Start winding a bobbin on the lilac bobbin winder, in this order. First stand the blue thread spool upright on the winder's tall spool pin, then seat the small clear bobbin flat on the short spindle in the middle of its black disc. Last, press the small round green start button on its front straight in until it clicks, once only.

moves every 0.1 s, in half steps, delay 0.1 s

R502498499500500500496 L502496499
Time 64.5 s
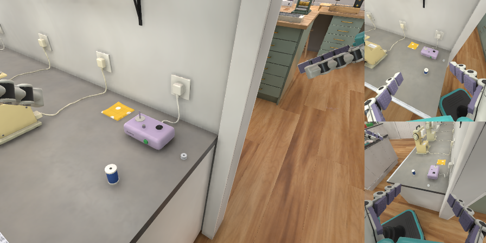C536 R568541359419555518538529588116e610442271 L441537312520558579597476493116e510443245

R492502497
R473508496501498497488
R444520492503496492500
R417530491503496487480 L501498497
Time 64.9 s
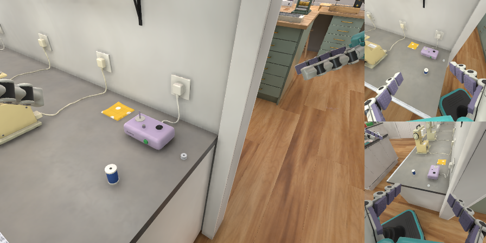C536 R564543359419557517538528588115e610443271 L441537312520558579597476494116e510443245

R395540488503494483500
R383546486504494482486
R378550486504494482500
R376552485504494482500
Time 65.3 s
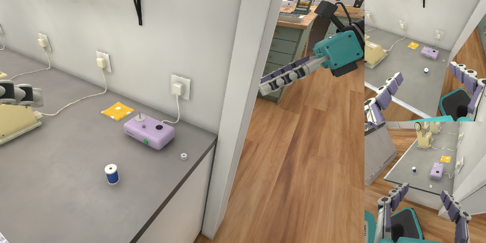C536 R545551357425564515538522590086e606443275 L440538312520558579597476494116e510443245

R376554487504494482500
R376556487504494482500
R378556486504494482500
R378558486504492482490
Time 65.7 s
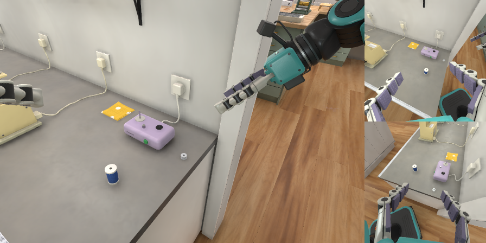C536 R524561355432572514537516592086e598446284 L440538312520558579597476494116e510443245

R380558485504492482500
R381562487503494483482
R381562487503494485500
R382564488503494485487
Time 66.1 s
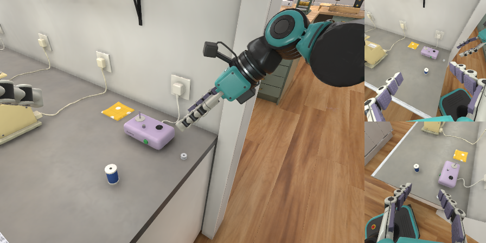C536 R503571353439578513534511593069e584451292 L440538312520558579597476494116e510443245

R384566487503494485500
R384568487503494483500
R384568487503494483497
R385568487503494483500
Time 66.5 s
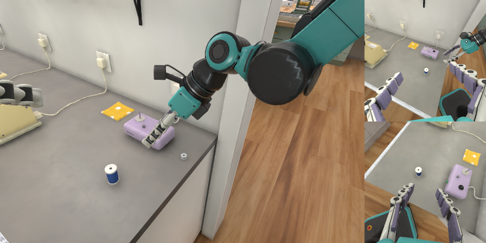C536 R480585351448584512531505595058e569461297 L440538312520558579597476494116e510443245

R390568486503494485500
R395566488503494485500
R411558489504494487500
R433542492
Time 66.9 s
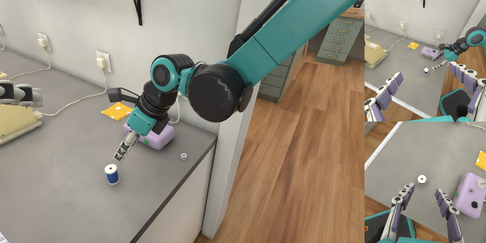C536 R465595350455588512529501596058e554473299 L440538312520558579597476494116e510443245

R459524494502498495500
R480510497
hold
hold
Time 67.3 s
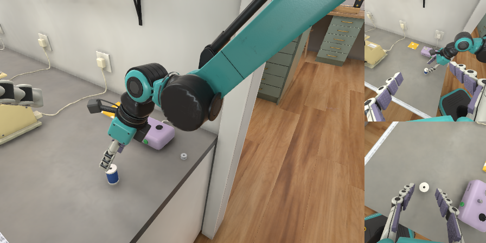C536 R459599349457589513528500596058e550477299 L440537312520558579597476494116e510443245

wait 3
R504494498
R504492498
hold
hold
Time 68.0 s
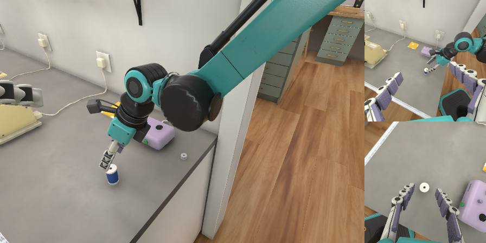C536 R459599349457589513528500596058e550477299 L440538312520558579597476493116e510443245

hold
R500508500
R498522501
R492542502
R487556502
